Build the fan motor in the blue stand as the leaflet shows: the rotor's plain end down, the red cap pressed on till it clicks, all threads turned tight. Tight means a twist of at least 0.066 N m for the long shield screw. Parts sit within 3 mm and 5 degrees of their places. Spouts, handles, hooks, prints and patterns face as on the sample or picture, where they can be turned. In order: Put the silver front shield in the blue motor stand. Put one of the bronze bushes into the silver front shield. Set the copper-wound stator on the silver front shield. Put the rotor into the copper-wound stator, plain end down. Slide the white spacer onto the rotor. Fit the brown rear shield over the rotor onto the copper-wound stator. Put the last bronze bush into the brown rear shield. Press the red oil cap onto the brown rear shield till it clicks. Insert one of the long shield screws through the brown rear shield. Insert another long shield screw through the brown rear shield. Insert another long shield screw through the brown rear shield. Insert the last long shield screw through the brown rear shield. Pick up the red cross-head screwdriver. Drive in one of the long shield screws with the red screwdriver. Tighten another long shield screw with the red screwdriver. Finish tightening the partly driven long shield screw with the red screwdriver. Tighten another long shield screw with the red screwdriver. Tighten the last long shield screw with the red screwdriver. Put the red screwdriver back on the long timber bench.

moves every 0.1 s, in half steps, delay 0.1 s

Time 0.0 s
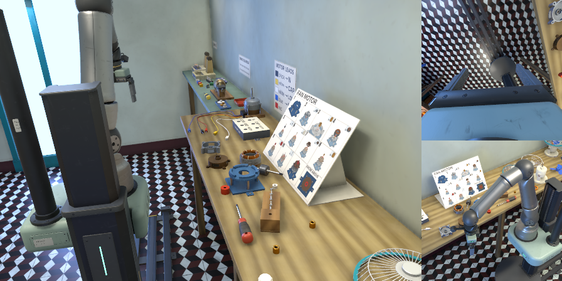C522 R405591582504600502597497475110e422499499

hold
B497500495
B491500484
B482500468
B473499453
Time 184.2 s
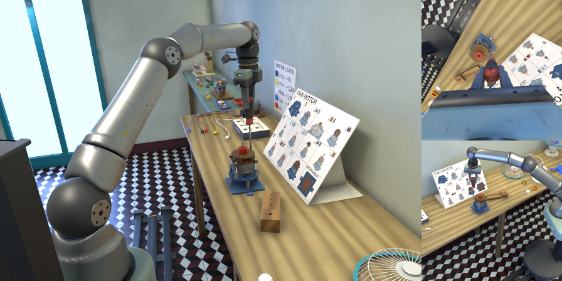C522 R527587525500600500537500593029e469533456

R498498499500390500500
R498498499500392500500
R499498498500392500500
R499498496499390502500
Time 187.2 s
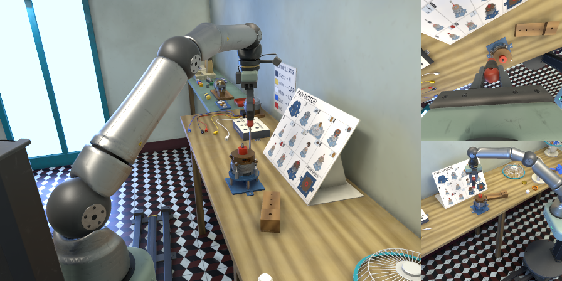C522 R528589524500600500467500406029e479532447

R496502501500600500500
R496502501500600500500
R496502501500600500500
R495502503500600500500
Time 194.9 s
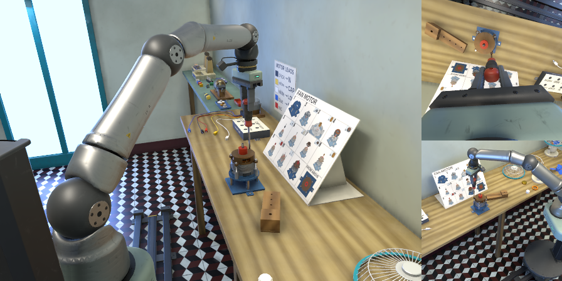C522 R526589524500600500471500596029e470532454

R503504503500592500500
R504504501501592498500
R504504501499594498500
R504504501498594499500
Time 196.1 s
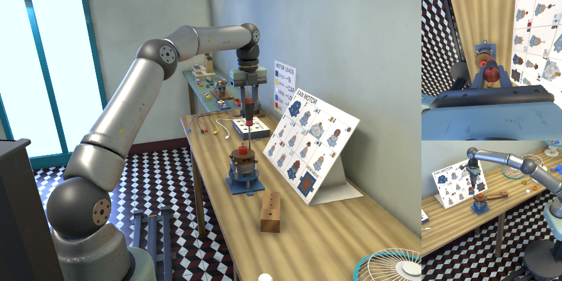C522 R527588525500600500595500532029e467534458

R496498501500392500500
R498498499500392500500
R498498499500392500500
R499498498500390500500
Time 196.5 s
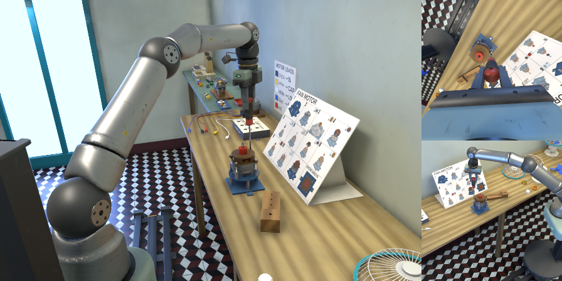C522 R527588525500600500542500591029e469533456

R498498499500390500500
R499498498500390500500
R499498498500390500500
R501498498499392502500
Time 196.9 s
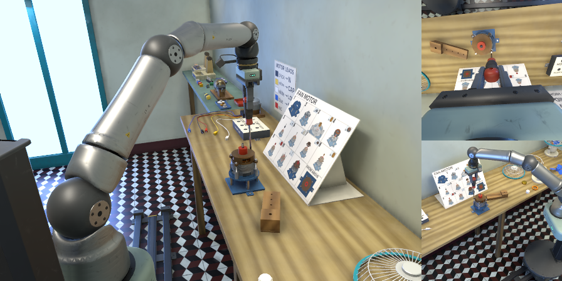C522 R526587524500600500461500592029e471531453

R501498498500392500500
R501500498500390500500
R501498498500390500500
R502498499500390500500
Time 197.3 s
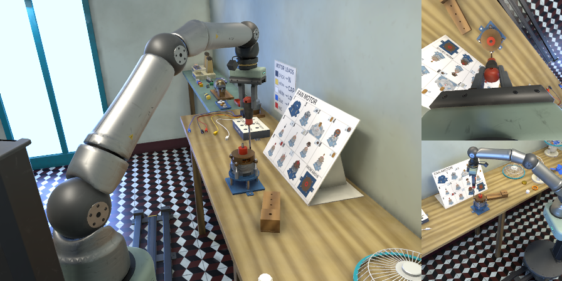C522 R526587524500600500406500533029e474531451

R501498498500390500500
R501498498500390500500
R502500501500390500500
R504498501500392500500
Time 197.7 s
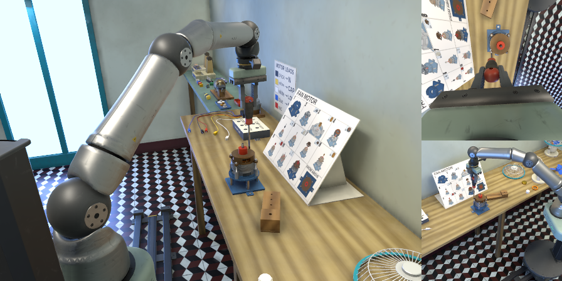C522 R527587524500600500412500452029e477531449

R502498501500392500500
R502500501500390500500
R502500501502390501500
R502498501502398501500
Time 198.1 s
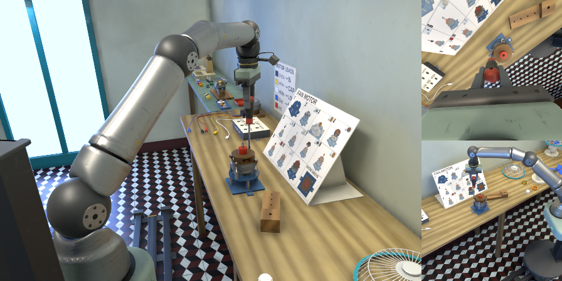C522 R527587524500600500477500403029e480532447

R500498500500436500500
hold
hold
R500498500500500500500
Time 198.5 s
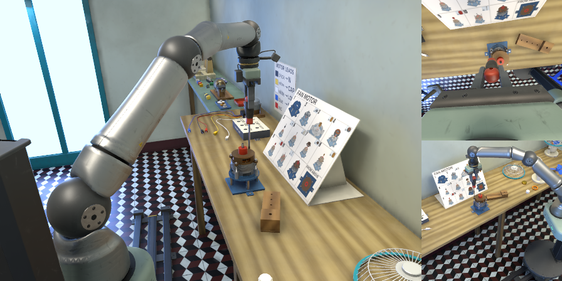C522 R528587524500600500515500401029e481532447

hold
hold
R502504501
R504508501
hold
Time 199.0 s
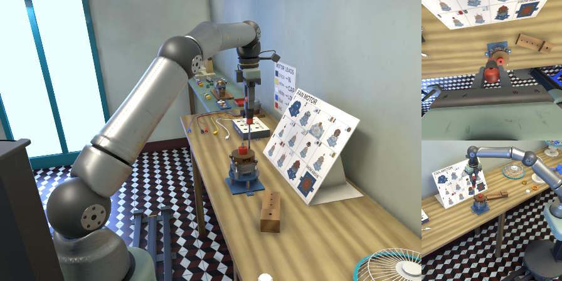C522 R528588524500600500515500401029e481533447

hold
hold
R500506500500502500500
R500510500500510500500
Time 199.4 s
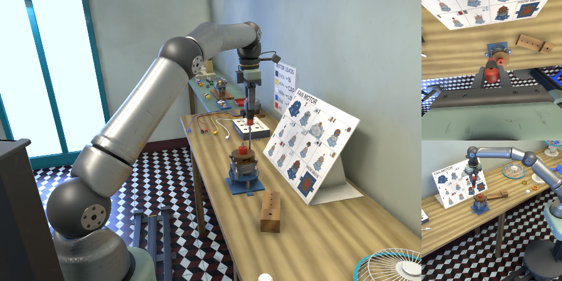C522 R528588524500600500515500401029e481533447

R499508498500548500500
R497502497500588500500
R496502499500606500500
R496502499499610502500
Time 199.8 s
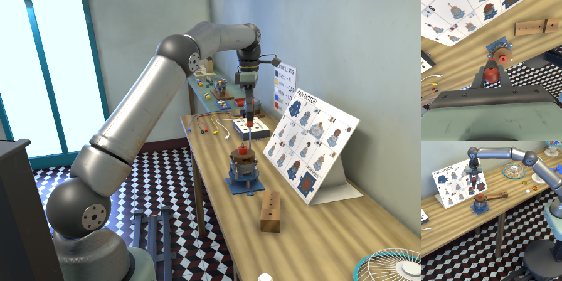C522 R528589523500600500460500408029e479531447

R496502501500610500500
R496502501500610500500
R498502501502610501500
R498502501502610501500
